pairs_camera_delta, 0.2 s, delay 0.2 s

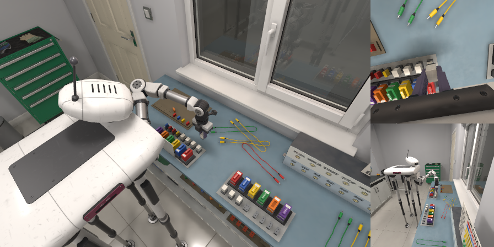R 105 65 1228, 11 65 75, 73 46 -50, 21. Base. Camera 1127, -10 -66 -75

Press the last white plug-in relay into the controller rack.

position x=+64 y=+79 z=-79 rotation rx=-0.3 ry=+0.2 rz=-0.1 grip=-21 | base forward=+0 left=+0 turn_left=+0.0
